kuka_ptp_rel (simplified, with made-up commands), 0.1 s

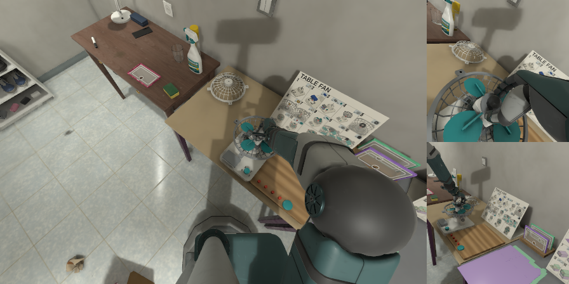R joints -79 42 105 -5 18, 149 600 190, -17 9 -98, 43 90 1, 44, tips 15 18 124, 21 76 125, 4 78 125. Torso joints 715. Base. Head 90 65. Camera -60 234 884, 0 42 -91, 100 0 0

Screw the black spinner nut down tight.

PTP_REL {A1 -0.05, A2 -0.04, A3 0.05, A4 -0.01, A5 0.04}
GRIP(45.8)
SET_index({index_x 0.0, index_y -1.7, index_z 0.0})
SET_middle({middle_x 0.0, middle_y -2.9, middle_z -0.1})
